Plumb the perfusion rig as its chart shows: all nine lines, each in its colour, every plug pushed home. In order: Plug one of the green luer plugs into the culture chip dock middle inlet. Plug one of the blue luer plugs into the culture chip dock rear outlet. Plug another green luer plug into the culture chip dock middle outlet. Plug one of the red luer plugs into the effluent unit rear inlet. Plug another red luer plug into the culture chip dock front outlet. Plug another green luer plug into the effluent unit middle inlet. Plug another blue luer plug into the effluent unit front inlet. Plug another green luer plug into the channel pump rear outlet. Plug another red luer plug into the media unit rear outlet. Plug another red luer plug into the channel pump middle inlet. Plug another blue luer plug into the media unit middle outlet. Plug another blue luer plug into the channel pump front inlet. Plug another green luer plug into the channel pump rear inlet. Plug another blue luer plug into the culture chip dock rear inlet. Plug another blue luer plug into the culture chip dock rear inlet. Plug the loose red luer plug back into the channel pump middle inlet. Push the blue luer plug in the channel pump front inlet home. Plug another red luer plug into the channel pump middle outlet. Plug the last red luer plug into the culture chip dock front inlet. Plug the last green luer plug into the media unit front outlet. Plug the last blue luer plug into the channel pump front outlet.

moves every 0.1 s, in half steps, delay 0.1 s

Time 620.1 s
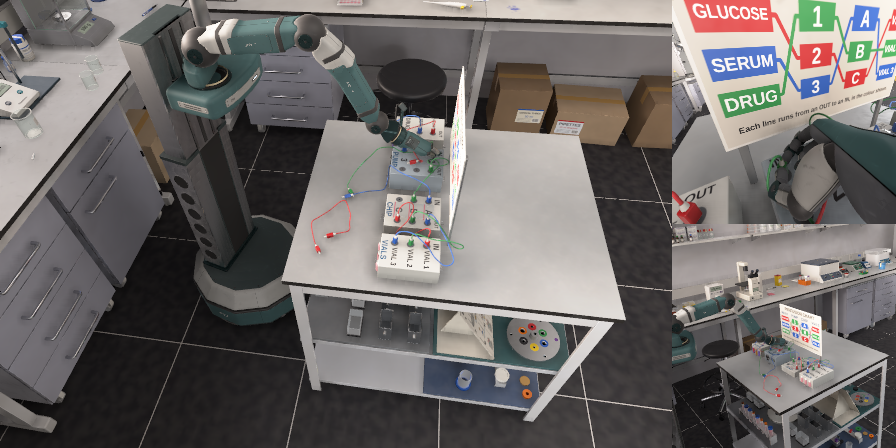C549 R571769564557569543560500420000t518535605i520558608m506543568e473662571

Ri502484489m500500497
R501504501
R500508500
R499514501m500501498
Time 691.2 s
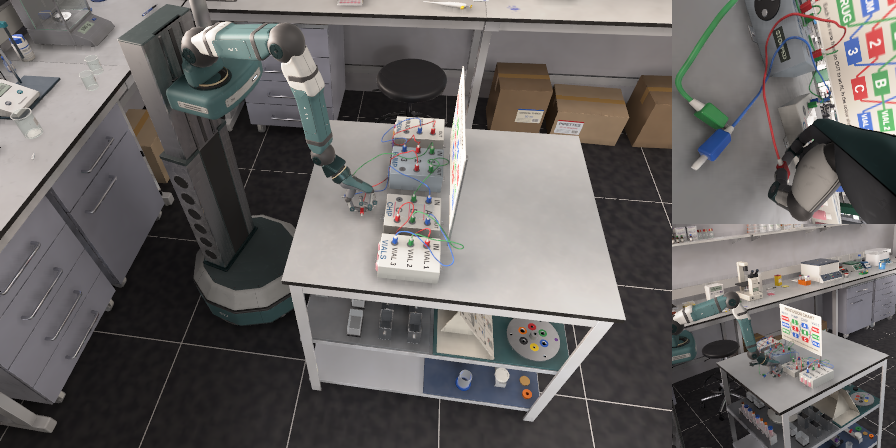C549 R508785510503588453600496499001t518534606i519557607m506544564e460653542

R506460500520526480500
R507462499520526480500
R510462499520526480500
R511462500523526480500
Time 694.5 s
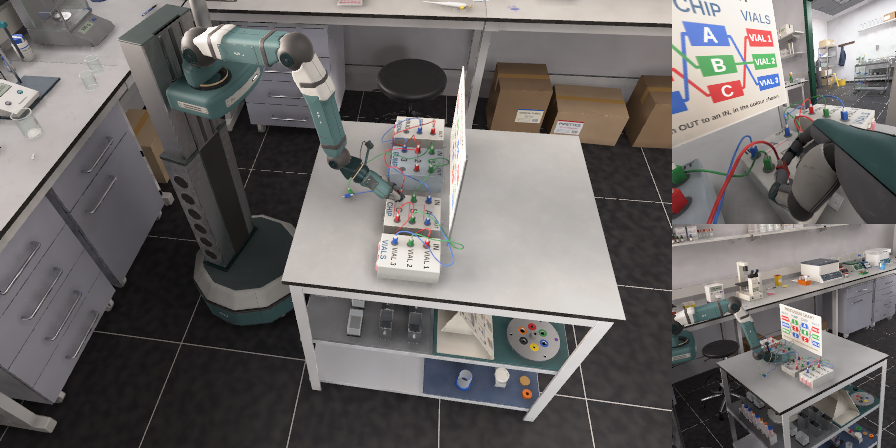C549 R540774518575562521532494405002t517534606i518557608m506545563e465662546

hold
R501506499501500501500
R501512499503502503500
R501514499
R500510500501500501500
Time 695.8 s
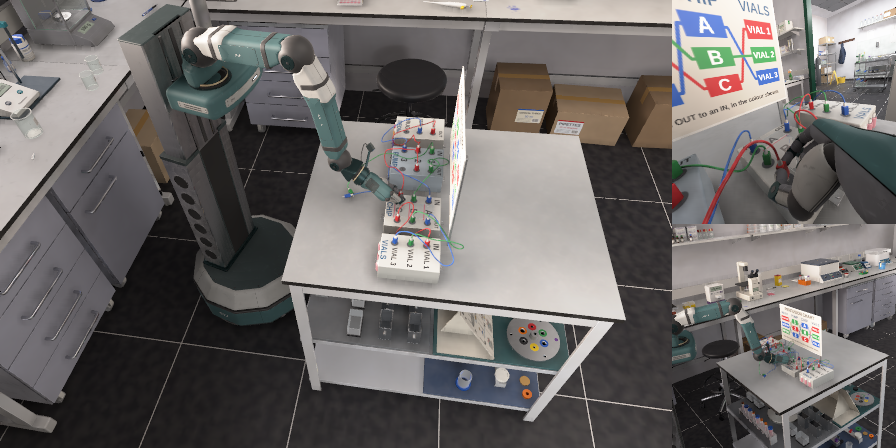C549 R541777518575563522532495405002t518534606i518557608m506545563e465664546

R501506499
R500506500
R497508500
R492510500
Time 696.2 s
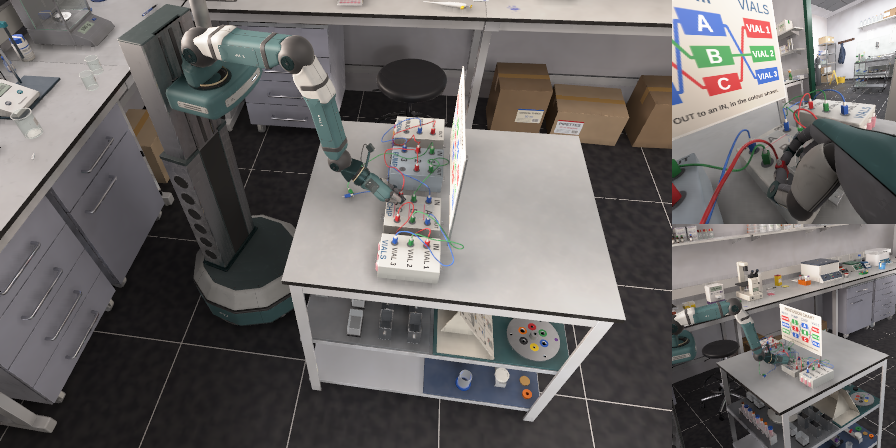C549 R540777518574563522532496405002t519534606i520556608m506545563e465665546

R492510500
R494510500501500501500
hold
hold
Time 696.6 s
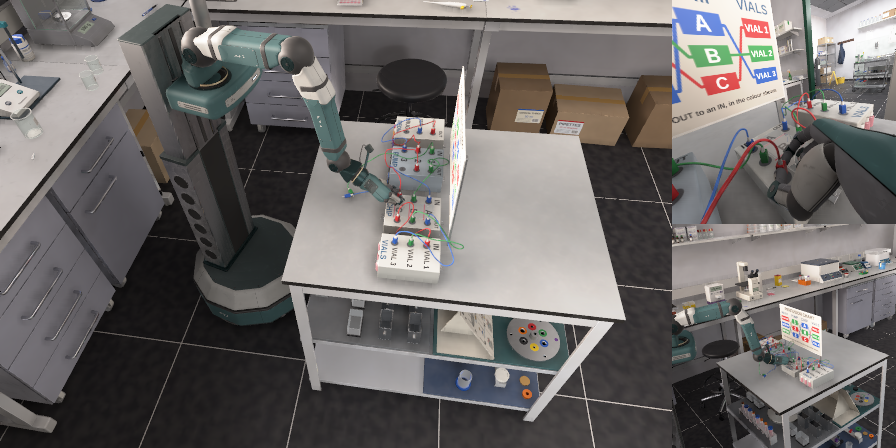C549 R540778518575563521531495405002t519534606i520557608m506545563e465665546

R497512500
R497516500
R496518501
R496520501
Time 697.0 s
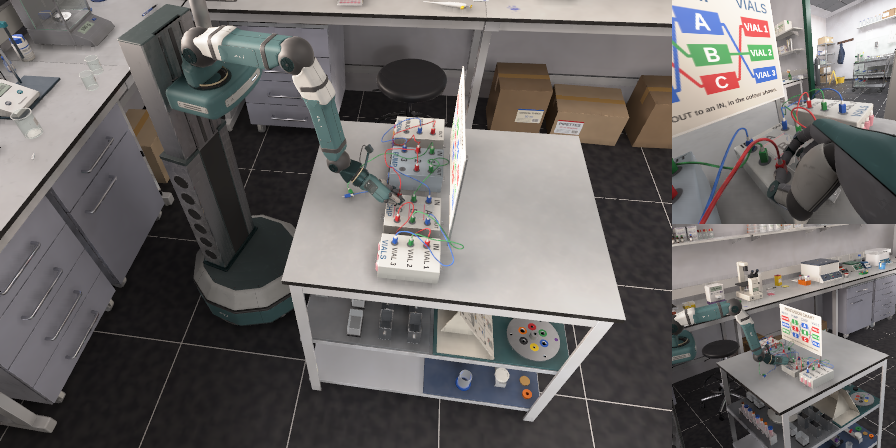C549 R539778518575563521531495405002t519534606i520557608m506545563e465665546

R499520501
R499520501
hold
hold
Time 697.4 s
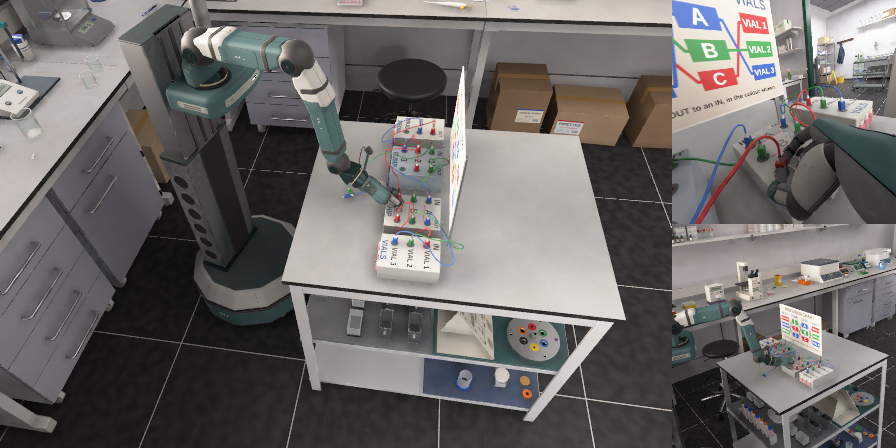C549 R539780518575563521531495405002t520534606i520557608m506545563e465667545

R499508501
R499502501
hold
hold
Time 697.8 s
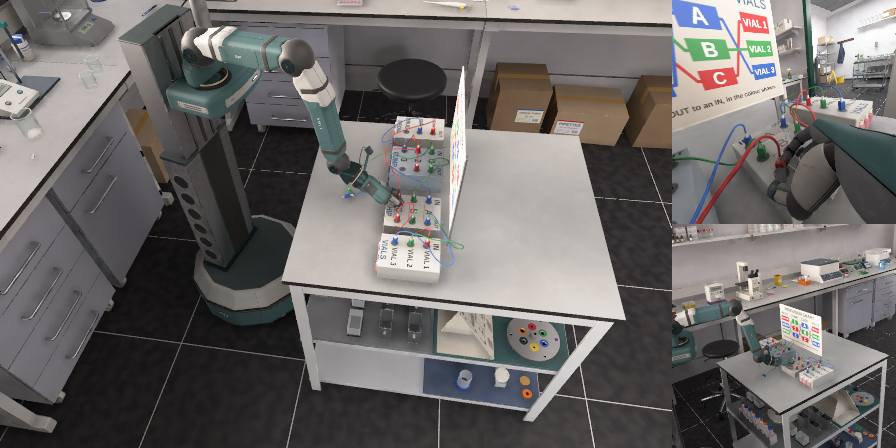C549 R539780518574564521531496405002t519534606i520557608m506545563e465666545

R500500500500500500500
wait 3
Rt500514492i501486490
Rt500506497i500494496
Rt500499500i500501500
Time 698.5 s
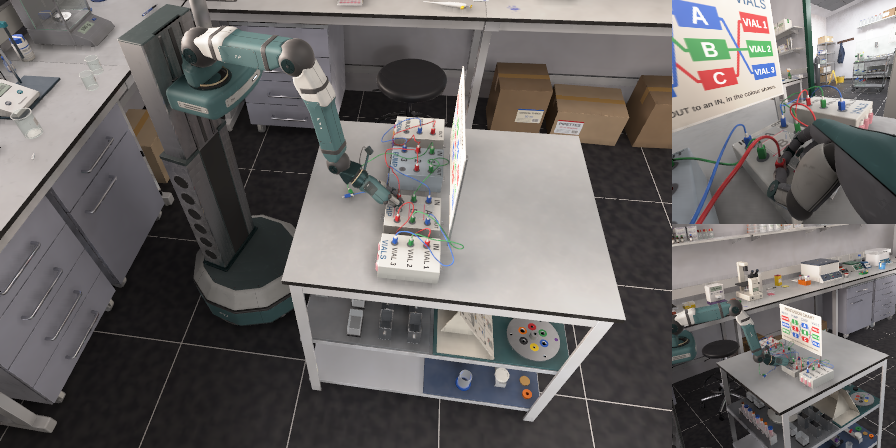C549 R539780518574564521531496405002t519534606i520557608m506545563e465666545

Rt500497501i499503500
Rt500495501i500505500
Rt499493500i499508499m500499504
Rt499497500i499506500
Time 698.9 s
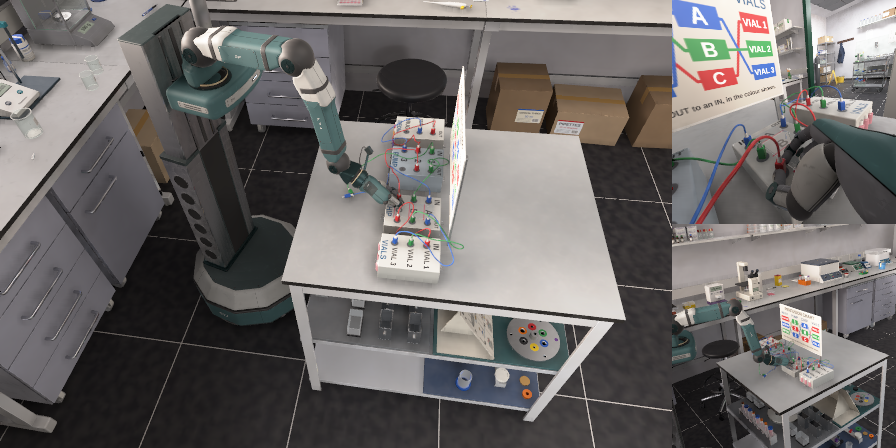C549 R539780518574564521531496405006t519531607i520560608m506545563e465666545

Rt499500500i499503500m500499509
Ri499500500
Rm500500506
Rm500501507
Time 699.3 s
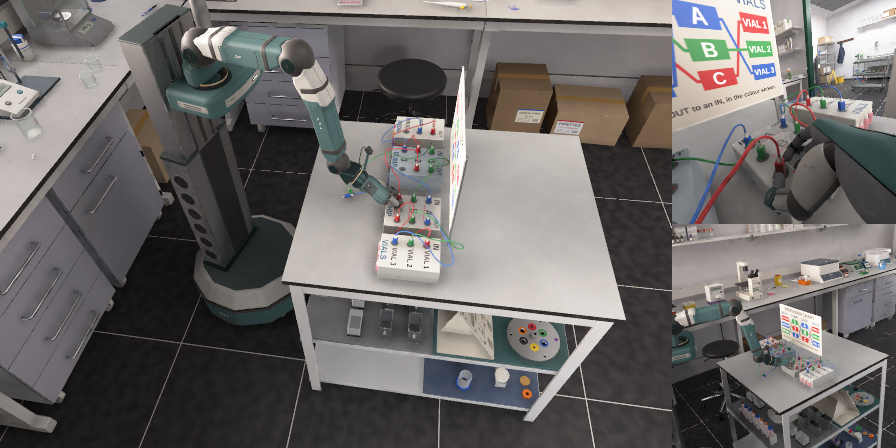C549 R539780518574564521531496405011t518529607i518565608m506544571e465666545

Rm500501507
Rm500501506
hold
R501500501501500501500m499500503
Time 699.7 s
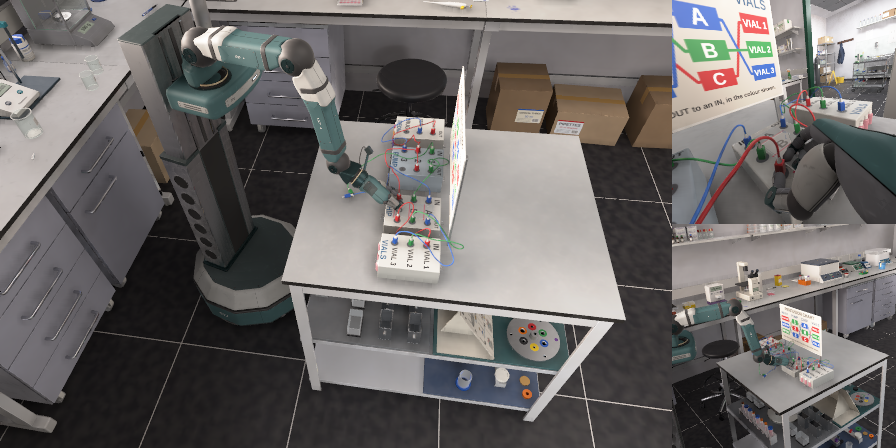C549 R539780518574564521531496405010t518529607i518565608m506544578e465666545

R503496503504500504500m499501501
R504494504506500506500m499501500
R504492504504500507500m500501498
R503492503m501499496
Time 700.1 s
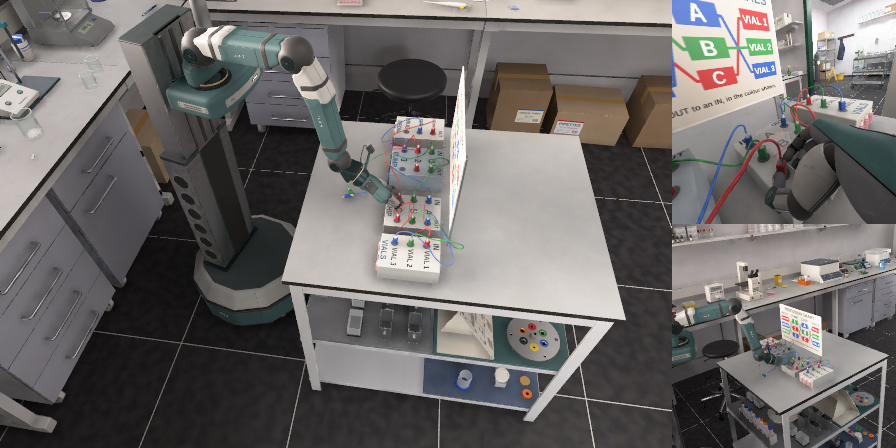C549 R539779518572565523531499405011t518529607i518565608m505545579e465664546

hold
hold
Rt500503500i500496500m500500498
Rt499505500i500495500
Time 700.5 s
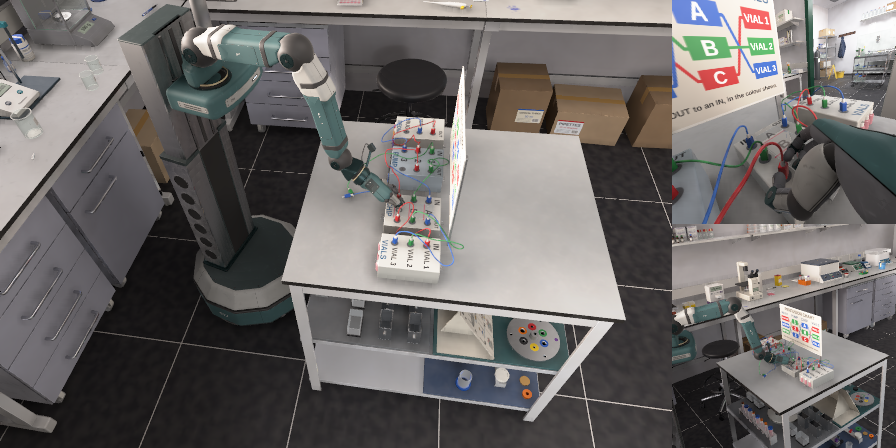C549 R540778518571566523531500405010t518529607i518565608m506543575e465663546

Ri500495500
Ri501495500
Ri500495500
Rt500502500i500499500
